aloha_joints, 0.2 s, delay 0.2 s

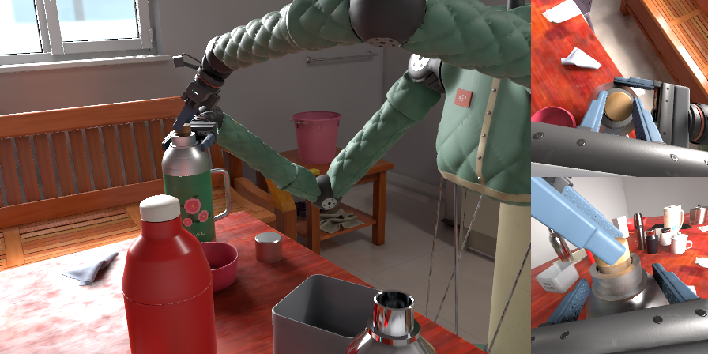R joints 25 28 2 108 -94 66 -38, 823 -289 273, 55 82 -14, 83 -56 0, 92. L joints 108 6 -103 90 -103 56 58, 825 -290 329, 49 -33 -81, -56 -83 0, 37. Torso joints 617. Base. Camera 1090 975 573, -34 -89 -29, -93 37 -4
[1.885, 0.103, -1.803, 1.562, -1.799, 0.978, 1.013, 0.34, 0.428, 0.486, 0.035, 1.883, -1.638, 1.146, -0.671, 0.84, 0.617, 0.000, 0.000, 0.000]

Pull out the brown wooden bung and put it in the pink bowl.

[1.881, 0.116, -1.803, 1.568, -1.784, 0.936, 0.946, 0.46, 0.424, 0.492, 0.027, 1.879, -1.645, 1.156, -0.670, 0.82, 0.618, 0.000, 0.000, 0.000]
